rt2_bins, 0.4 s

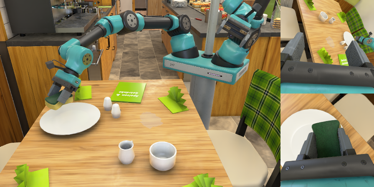R 974 -216 878, 71 -3 -70, 8 -99 12, 46. L 463 269 1091, 95 8 -29, 20 -88 43, 94. Camera 1418 538 1305, -71 -54 -45, -60 80 -1

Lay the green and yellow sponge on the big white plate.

0 128 128 121 128 128 128 136 128 128 128 128 128 128 0
